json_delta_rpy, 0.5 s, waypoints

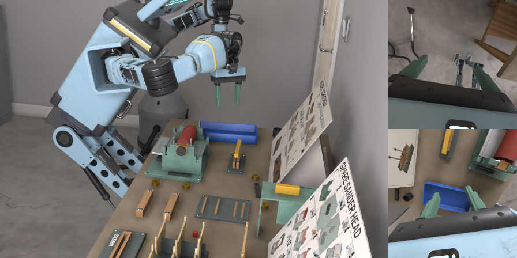R 486 -281 168, 6 -10 -99, -86 -51 0, 60. L 386 281 211, 0 0 -100, 0 -100 0, 110. Base. Camera 631 -1960 752, -14 91 -38, 98 17 4

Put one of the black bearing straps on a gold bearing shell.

{"right": {"position": {"x": 115.7, "y": 83.3, "z": -15.4}, "rotation": {"roll": -6.5, "pitch": -4.0, "yaw": 31.8}, "grip": 0.82}, "left": {"position": {"x": -0.1, "y": 0.0, "z": -0.4}, "rotation": {"roll": -0.1, "pitch": 0.1, "yaw": 0.0}}, "base": {"forward": -0.1, "left": 0.0, "turn_left": 0.0}}
